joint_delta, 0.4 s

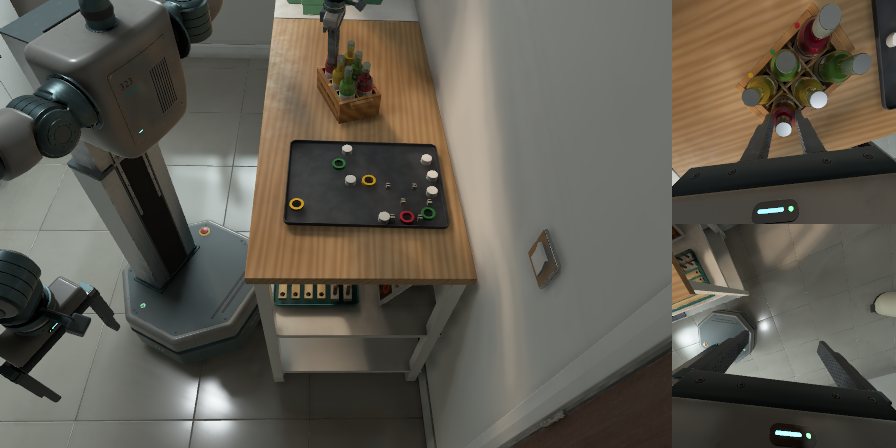R joints 5 101 6 113 105 -96 24, 414 -551 1151, 0 0 -100, 0 -100 0, 128. L joints 89 109 -91 118 -91 88 23, 303 635 1009, 0 0 -100, 24 -97 0, 40. Torso joints 762. Base. Camera 903 -629 1941, -24 54 -80, 89 45 4

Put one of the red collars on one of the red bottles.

L500500500500500500500512 B500500500
